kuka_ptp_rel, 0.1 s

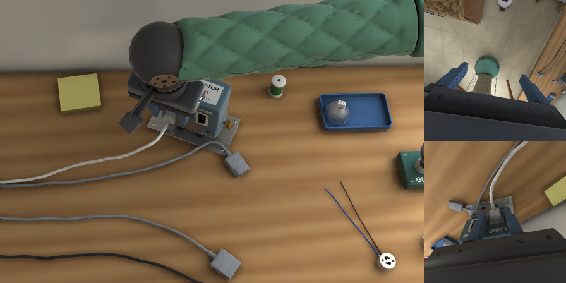R joints 105 100 -113 102 78 -87 -62, 508 -827 111, -6 -13 -99, 91 -41 0, 40. L joints 103 22 -65 101 109 -115 86, 641 -34 562, 0 0 -100, 0 -100 0, 110. Torso joints 718. Camera 524 -327 954, -9 -46 -88, -100 7 6

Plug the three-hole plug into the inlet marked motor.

R: PTP_REL {A1 0.10, A2 0.00, A3 0.81, A4 0.37, A5 0.16, A6 -0.95, A7 0.19}
